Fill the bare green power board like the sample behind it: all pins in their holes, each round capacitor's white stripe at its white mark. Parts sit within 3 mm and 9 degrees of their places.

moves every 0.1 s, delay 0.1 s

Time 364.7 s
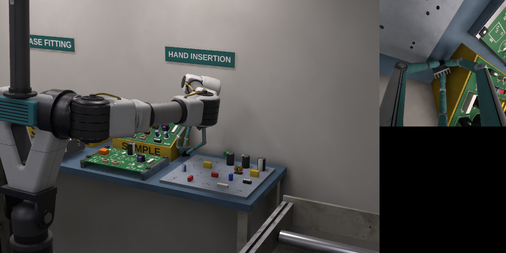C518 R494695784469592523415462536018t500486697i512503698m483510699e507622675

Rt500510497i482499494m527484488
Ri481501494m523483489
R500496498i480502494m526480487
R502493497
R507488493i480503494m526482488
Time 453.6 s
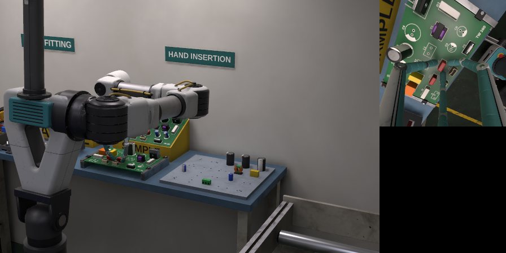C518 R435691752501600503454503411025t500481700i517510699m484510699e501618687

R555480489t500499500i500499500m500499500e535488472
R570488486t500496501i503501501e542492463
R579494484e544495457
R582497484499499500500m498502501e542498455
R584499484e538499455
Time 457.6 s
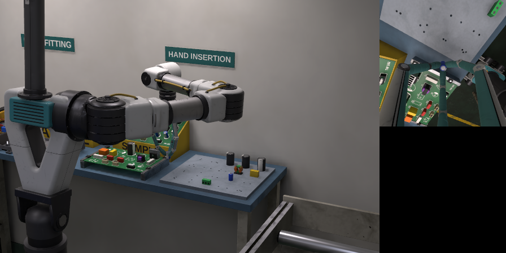C518 R477682742500600500454500411009t500490698i510507698m491506699e525613662

R428506501
R448512501
R469516500500500501500
R487513500
R495508499t500523491i468479483m532482483
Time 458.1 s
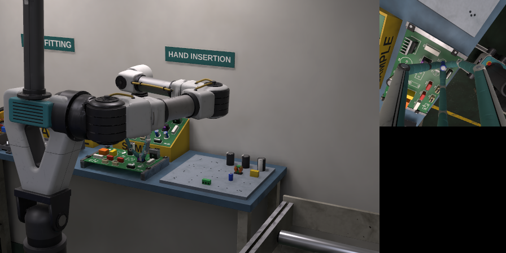C518 R455686743501600500454500411009t500490698i510507698m491506699e515615674

hold
hold
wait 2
R499499500499500500500
R500500501498500501500
R500501501
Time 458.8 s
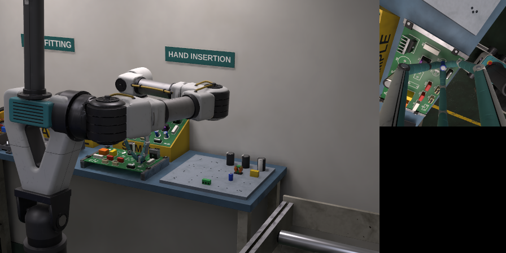C518 R455687743500600500454500411009t500489698i510506698m491506699e515616674

R499502500
R499503500499501500500
R498504499
R499505500
R499505499500500500500
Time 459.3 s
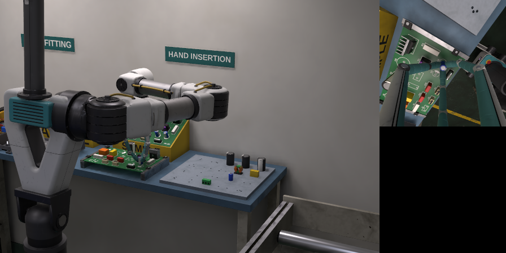C518 R455688743499600498454498411009t500489698i510506698m491506699e515617674

R499506499
R499506499
R499506500
R499504500
hold
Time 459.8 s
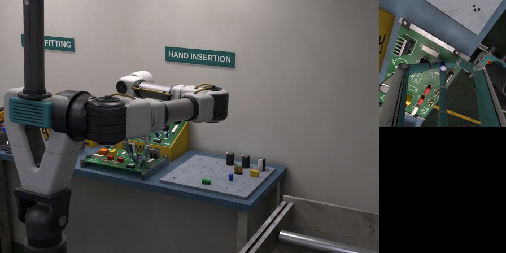C518 R455691743499600498454498411009t500489698i510506698m491506698e515618674

hold
R499501500i468478482m532482483
R499499500t500517494i476483488m525486488
Rt500506498i491494497m509495497
Rt500499500i500501500m499500500
Rt500499500i501501500m499501500
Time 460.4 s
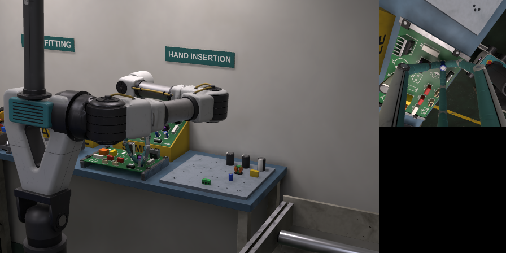C518 R455691743499600498454498411011t500488698i511506699m490506699e514618674

Rt500499500i501501500m499501500
Rt500498500i502501500m499501500
R499499499m498501500
hold
R499497499t500499500i501501500m497501500
R499490500t500498500i502501500
R502482499t500498501i501500500
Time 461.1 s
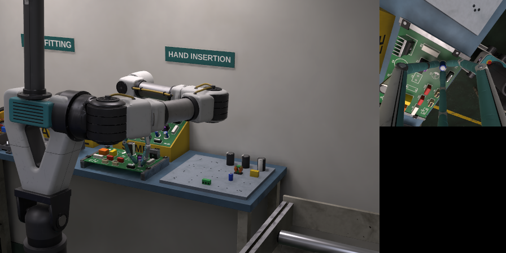C518 R455691743499600498454498411019t500485698i514509699m486508699e515618674

R515475496
R531474491e518484480
R551480485
R566487480
R575494477501500499500
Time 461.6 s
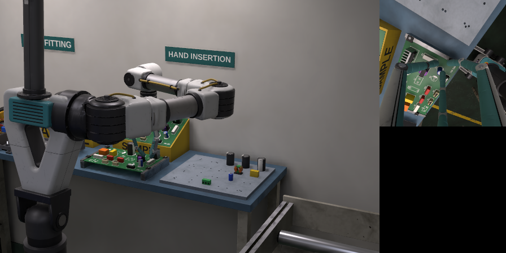C518 R465683740499600498454498411021t500483699i515509699m485508699e519614670

R580497475
R581499475e530499447
R581499475e526498448
R581499476e522498450
R580499476e519499451
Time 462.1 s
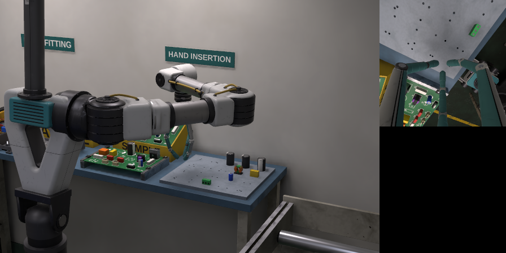C518 R496682731499600499454499411021t500483699i515509699m485508699e532613650

R580499475501500499500
R579500476
R573506477
R564513480
R544519486
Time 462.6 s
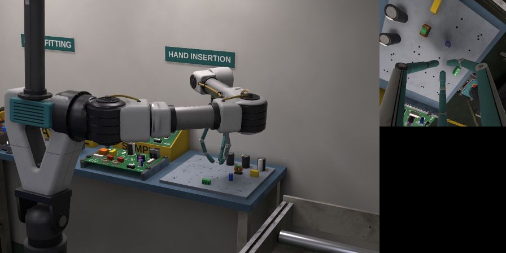C518 R527683722499600500454500411021t500483699i515509699m485508699e538613632

R524520493
R509515497
hold
hold
hold
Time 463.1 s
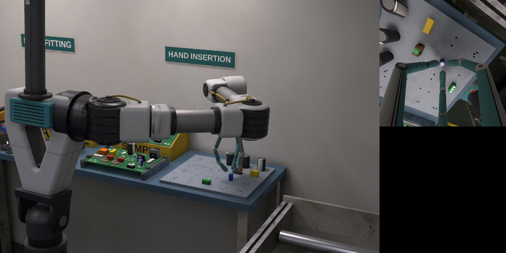C518 R536689720499600500454500411021t500483699i515509699m485508699e539616628

hold
R498505500500500499500
R498511500500501499500e499503503
R498515500e499504503
R498513500e500503501
R498509500
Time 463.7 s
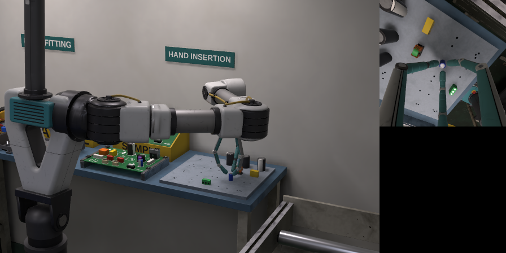C518 R536692720500600500453500412021t500483699i515509699m485508699e539617628

Rt500502500i499499500m501499500
Rt500504500i497498500m503498500
R499499499t500504500
Rt500504500i497498500m503498500
Rt500504500i497498500m503498500
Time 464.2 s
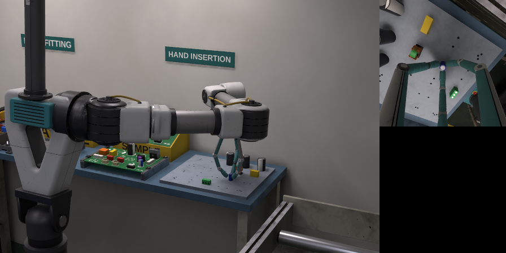C518 R535695720500600500453500412015t500486699i513507699m487507699e539617628

Rt500499500i496498500m504498500
Rt500505498i493496498m507497498
Rt500516493i481489491m519490491
Rt500526489i470483484m530483484
Rt500526489i468482483m532481483
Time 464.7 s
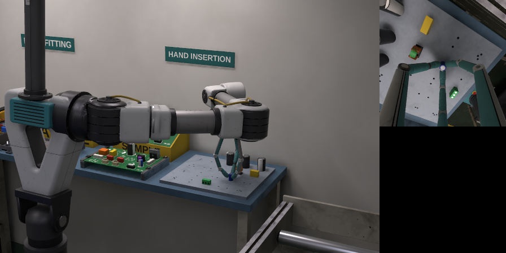C518 R535695720500600500453500412011t500488699i511506699m490506699e539617628

Rm531481483
Ri469481483
R499497500
R499492500
R498483500
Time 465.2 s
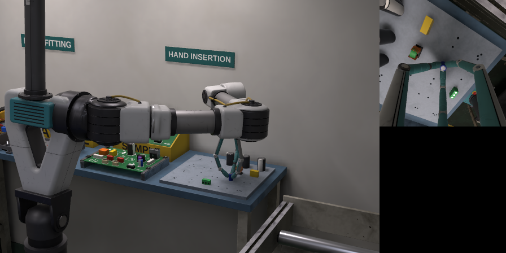C518 R536695720500600500453500412010t500490698i510506699m490506699e539617628

R493467501
R486454503500503500500
R476453506500517500500
R466461509500534500500e497486513
R455475513500548500500e495490519
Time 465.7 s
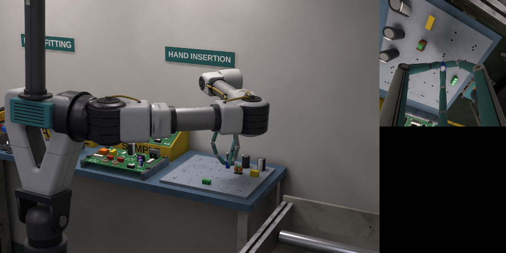C518 R531682721500600500446500416010t500490698i510506699m490506699e539614629

R448485515500557500500e494493523
R441492517500560500500t500524490m531480483
R439496518499562501500
R438498518500562501500
R437498518500562501500
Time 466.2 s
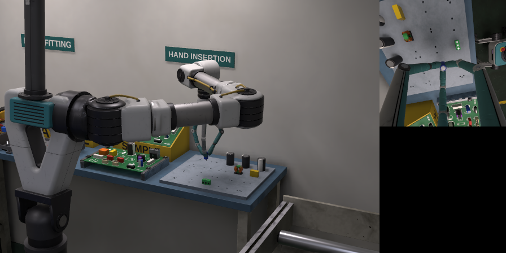C518 R511677728501600500403501475009t500490698i510506699m490506699e536611638

R437499517500562501500e486499534
R437499518500562501500e484498535
R437499518500563501500e481497538
R437499518500563501500e480499537
R437499518500563501500e477499539
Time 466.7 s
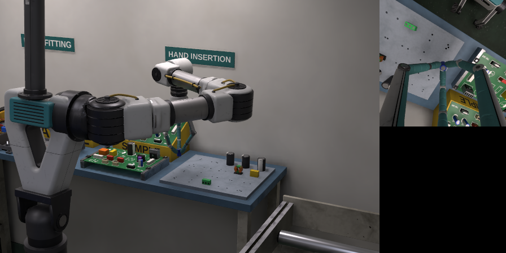C518 R488677735500600500416500554009t500490698i510506699m490506699e530610652

R437499518500562500500
R437499518500562500500
R437499518500562500500
R438500517500563501500m530479483
R440502517500561501500e468500536
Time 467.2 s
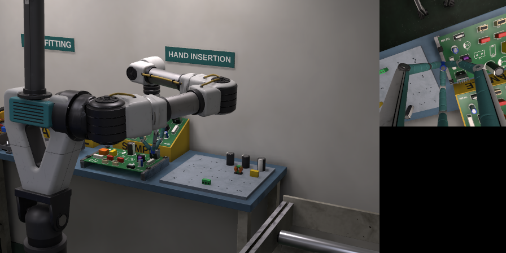C518 R464677742501600500483500599009t500490698i510506699m490506699e520610668

R448511515500554501500
R457520512500543500500
R472527507500528500500m532481483
R484526504
R493519501
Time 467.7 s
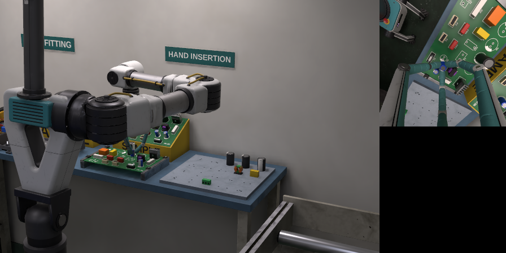C518 R446685747500600500544500590009t500490698i510506699m489505699e509613680

R497510500501502500500
hold
hold
hold
hold
R499499499501501499500
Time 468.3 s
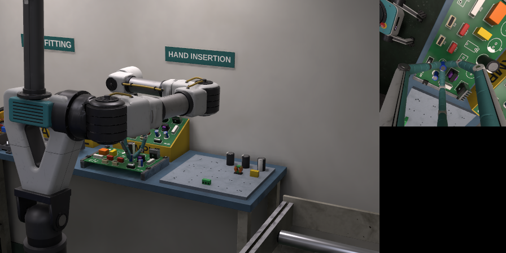C518 R446687747500600500546500589009t500490698i510506699m489505699e508615680

R498500499t500523491i469480482m532482482
R498501499501501498500
R498502499
R499503499
R499504499
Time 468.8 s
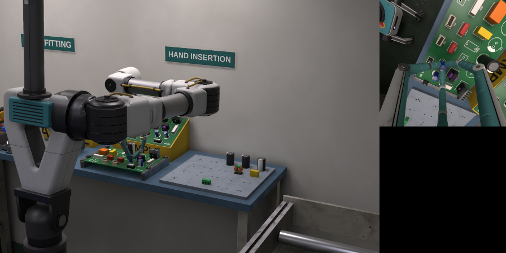C518 R446688747502600501546498589009t500489698i511505698m490505698e508615681

R499505499
R499506500i467483483m530481483
R499506500
R499507500
R499506500
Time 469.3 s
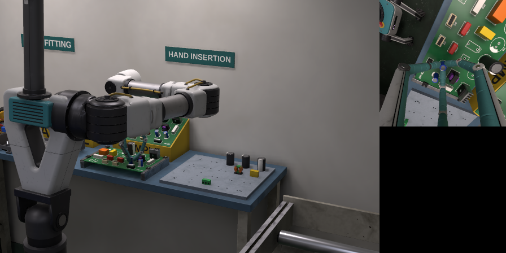C518 R446690747502600501546498589009t500489698i511504698m491506698e508616681

hold
hold
Ri466484482m530480483
R499501500
R499499499t500518494i474488488m523484489
Rt500506498i491496497m508495497
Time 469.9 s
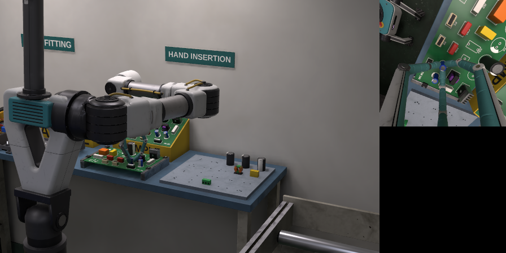C518 R446691747502600501546498589009t500489698i511504698m491505698e508617681

Rt500499500i501500500m500501500
Rt500499500i501500500m499501500
Rt500498500i501500500m499500500
Rt500498500i501501500m498500500
Rt500498500i501501500
Ri501501500
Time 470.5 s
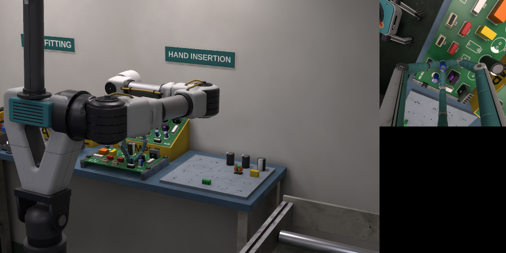C518 R446691747502600501546498589016t500486699i514506699m488507699e508616681

R499497500t500499500i501501500m499501500
R499489500t500498500i501502500m498501500
R502481498t500496501i503503501m496502501
R518477489t500494501i505504501m494503501e517486485
R538478479e531487470
R558484469t500497500m497502500e543491454
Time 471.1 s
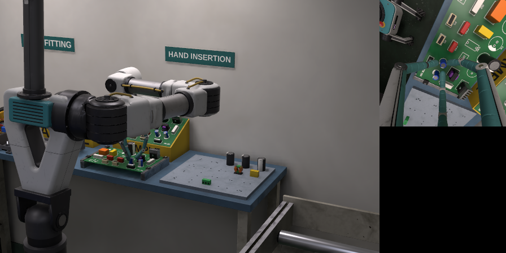C518 R447687747502600501546498589025t500481699i517509700m483509699e509614680

R571491463500500501500e548496443
R576496460e548499435
R578498459e544500432
R578499459499499500500e538501432
R578499458e533501431
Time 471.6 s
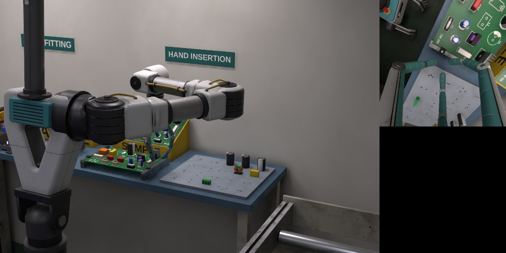C518 R473683734501600502546498589032t500478699i519511700m481511699e527612659

R578499458e528500431
R577500459499500500500
R572506462
R563514467499500500500
R543521477
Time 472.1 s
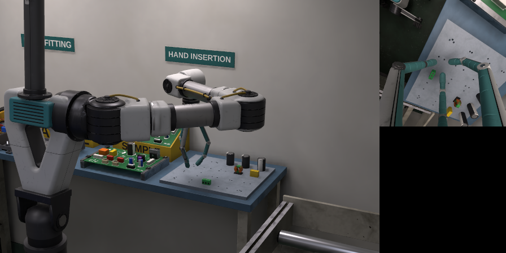C518 R503684718500600501546499589032t500478699i519511700m481511699e538612632

R524522487
R509517494
R502509498
hold
hold
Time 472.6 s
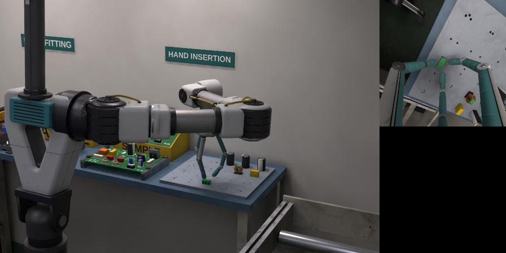C518 R514691712500600500546500589032t500478699i519511700m481511699e540615624

hold
R498504500500498500500
R497509500500496500500
R497513500
R498513500
R499510499
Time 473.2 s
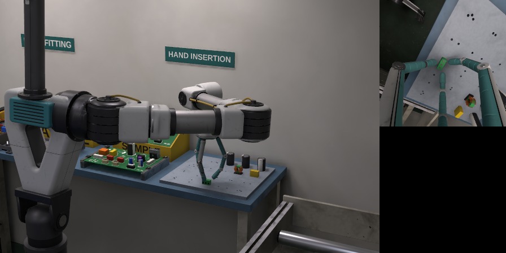C518 R514694712500600500543500590032t500478699i519511700m481511699e540616624

Rt500503500i497499500m502499500
Rt500505500i495497500m504498500
Ri495497500m504498500
Rt500505500i495497500m504498500
Rt500505500i495497500m504498500
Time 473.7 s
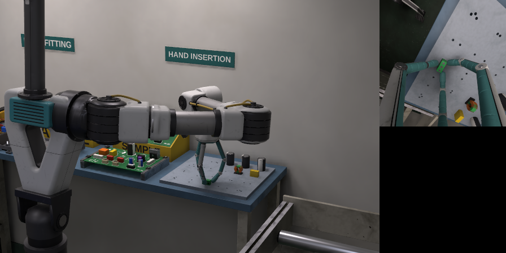C518 R514696712500600500543500591023t500482699i515509700m484509699e540618624

Rt500505500i495497500m504498500
Rt500501499i497498498m502499499
Rt500511496i486491494m513491495
Rt500521491i474484487m525484488
Rt500528488i469480483m530481484
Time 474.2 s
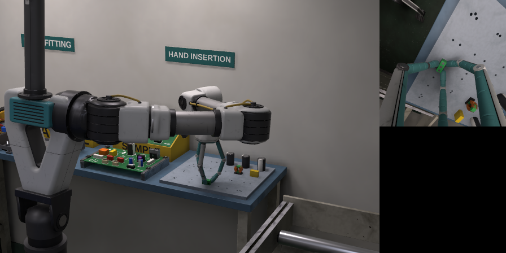C518 R514696712500600500543500591011t500485699i508507698m491507698e540618624

Rt500529488i478480487m521482488
Rt500529488i479478487m521481488
R499497500t500527489i480477487m521480488
R498492500i480476487m520479488
R497484501e500493501
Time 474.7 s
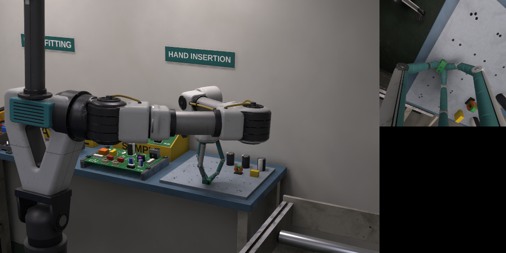C518 R514696712500600500543500590006t500486698i503506697m495506697e540617624

R490470503i481476487m519479488e500486504
R480460508
R460463516i483475487m518479488
R440474525
R425486531
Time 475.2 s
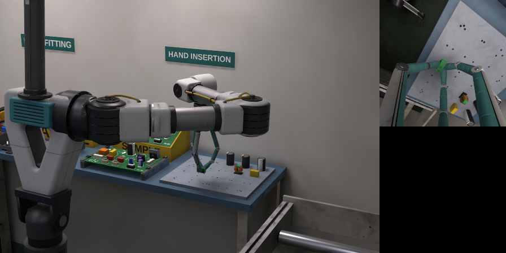C518 R508685715500600501543499590006t500486698i503506697m495506697e539613627

R418494534t500529488i484475488m517479489e480498562
R416497535500501500500e474498566
R416498535i485474488m516479489e469498567
R416499535e464500566
R416499535500501500500i486474489m515479490e460501564
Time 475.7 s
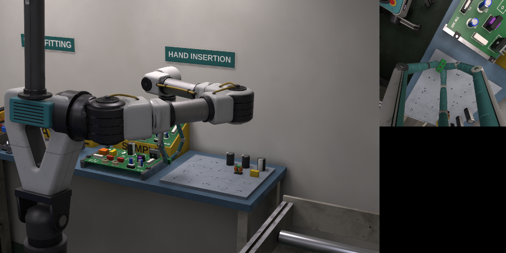C518 R474683730500600500543500590006t500486698i503505697m495505697e528612657

R416499535e455502563
R416499535500501501500i488473489m514479490e450502561
R416499535e446502558
R416498535501501501500m513479491e442501554
R416498534501501500500e437501551
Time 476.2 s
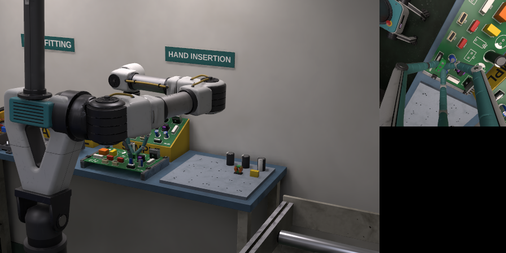C518 R445683742500600499544501590006t500485699i504505697m495505697e513612677

R417499534i489474490m512478491e433501547
R420502533500501500500e431503542
R426507530e434505535
R446513522t500531487i489475490m511477491
R468517512
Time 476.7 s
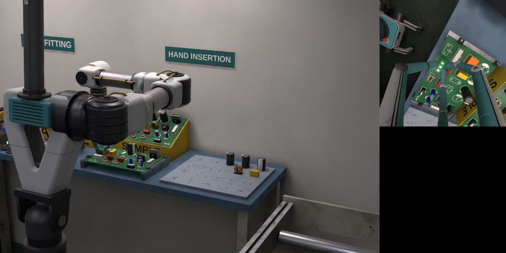C518 R415684755500600499545501589006t500484699i504504697m495504697e486612695

R486514505
hold
hold
R499500499501500500500
hold
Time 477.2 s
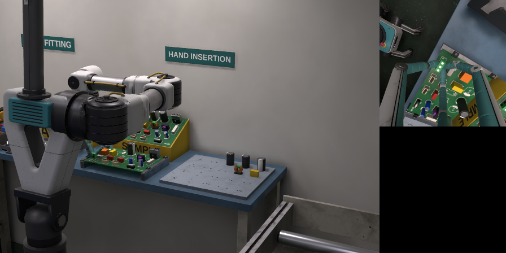C518 R409689758500600500545500589006t500484699i504504697m495504697e479615698

hold
hold
R500499501500499500500
hold
R500501502
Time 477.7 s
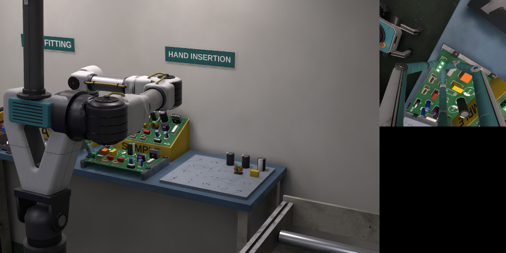C518 R409689758500600500545500589006t500484699i504504697m495504697e480615698

R500503501500499500500
R500504500
R499504500
R499504500
R499504500
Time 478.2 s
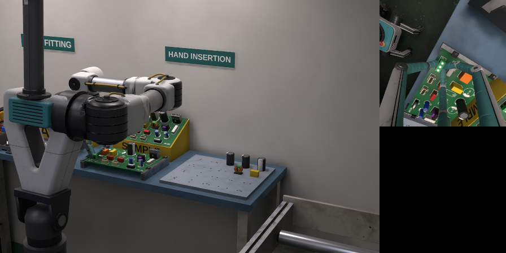C518 R410690758500600500544500590006t500484699i504504697m495504697e479615698

R499505500
R499505499
R499506499
R499506499
R499506500t500532486i490476490m510478491
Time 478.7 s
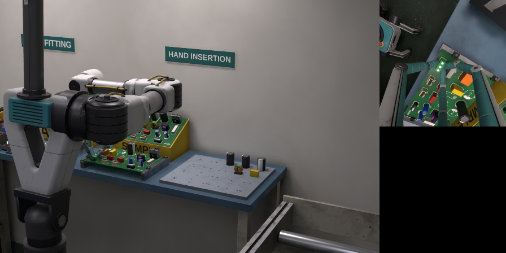C518 R410692758500600500544500590006t500484699i504504697m495504697e479617698

hold
hold
R499504499
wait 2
R499502499
R499500499t500525491i489488494m508484494
R499499499t500509497i497494498m503494498
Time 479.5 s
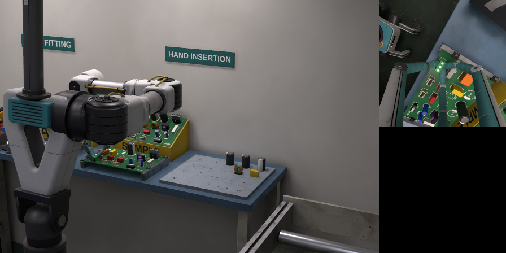C518 R410693758500600500544500590006t500484698i504504697m494504697e479617698

Rt500499500i501500500m499500500
Rt500498500m499500500
Rt500498500i502500500m498500500
Rt500498500i502500500m498500500
Rt500496500i507503500m493503500
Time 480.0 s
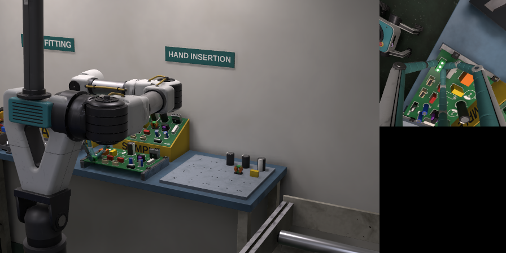C518 R410693758500600500544500590011t500481698i505505697m493505697e479617698

Rt500495500i513506501m489506501
Rt500496501i511505502m491505502
Rt500500501
Rt500502501
Rt500503500
